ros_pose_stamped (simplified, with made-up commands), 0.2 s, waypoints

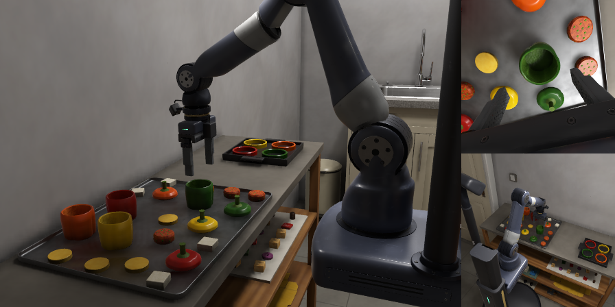R 497 -32 121, -1 0 -100, -5 -100 0, 92. Base. Camera -3 917 461, 38 -88 -28, -92 -39 -3
pose: {position: {x: 0.4971, y: -0.0321, z: 0.1207}, orientation: {x: -1.000, y: 0.027, z: 0.005, w: 0.000}}
gripper: {position: 0.0920}
base: {forward: 0.0000, left: 0.0000, turn_left: 0.000}

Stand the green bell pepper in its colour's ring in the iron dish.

pose: {position: {x: 0.5071, y: -0.0401, z: 0.1091}, orientation: {x: -1.000, y: 0.027, z: 0.002, w: -0.002}}
base: {forward: -0.0001, left: -0.0002, turn_left: 0.000}
